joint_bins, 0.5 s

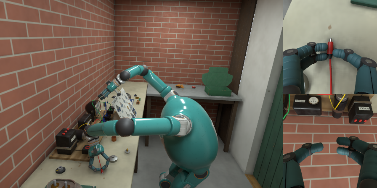R joints 148 49 -92 96 82 -73 -14, 594 -2 328, 74 7 -67, -11 99 -1, 26, tips 0 -22 130, 12 21 131, -12 21 131. L joints 116 59 -109 80 -76 100 56, 490 343 9, -40 42 -81, 90 36 -26, 9, tips 0 14 130, 12 -12 131, -12 -12 131. Torso joints 416. Base. Camera 232 1186 752, 6 -95 -31, -100 -7 4

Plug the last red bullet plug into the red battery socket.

128 128 128 128 128 128 128 51 128 128 128 128 128 128 128 128 128 128 128 128 128 128 128 128 0 128 127 127 128 129 127 128 130 127 128 128 128 128
